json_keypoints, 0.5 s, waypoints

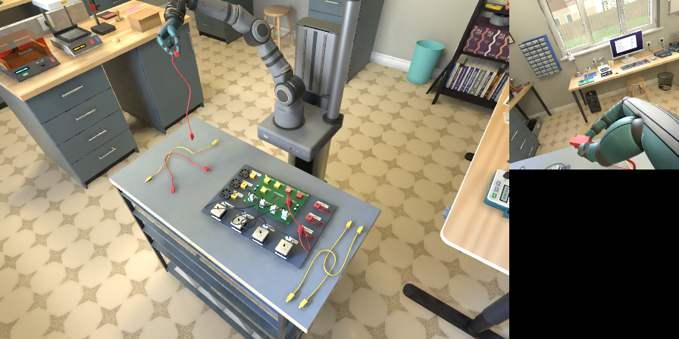R 444 -195 1308, 27 81 -52, 90 -41 -16, 3, tips 13 29 105, 14 51 106, 6 38 53. Base. Camera 1014 614 1758, -51 -45 -73, -62 78 -5
{"arm": {"points": [411.2, -291.6, 1371.1, 433.8, -190.1, 1310.2, 454.1, -199.3, 1306.6], "thumb": [13.1, 28.9, 104.8], "index": [13.6, 50.8, 105.9], "middle": [5.5, 37.6, 52.6]}, "base": [0.0, 0.0, 0.000]}

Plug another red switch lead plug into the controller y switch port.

{"arm": {"points": [411.2, -291.8, 1371.1, 435.0, -190.8, 1310.0, 453.0, -198.9, 1306.8], "thumb": [14.0, 40.6, 101.0], "index": [15.0, 39.3, 101.8], "middle": [5.5, 37.6, 52.5]}, "base": [0.1, 0.0, 0.000]}
